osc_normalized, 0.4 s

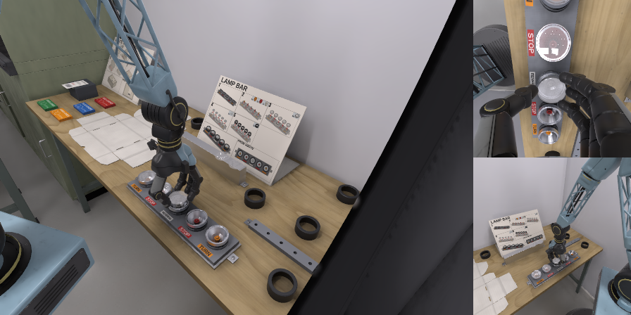R 462 -149 928, 2 -1 -100, 90 -43 2, 52, tips 0 -39 175, 30 21 178, 0 36 178, -30 23 178. Camera -55 -470 1487, 79 22 -58, 30 -95 4

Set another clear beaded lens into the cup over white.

[-0.005, 0.003, -0.052, 0.000, 0.000, 0.000, 0.52, 0.000, 0.000, 0.000, 0.000, 0.000, 0.000, 0.000, 0.000, 0.000, 0.000, 0.000, 0.000]
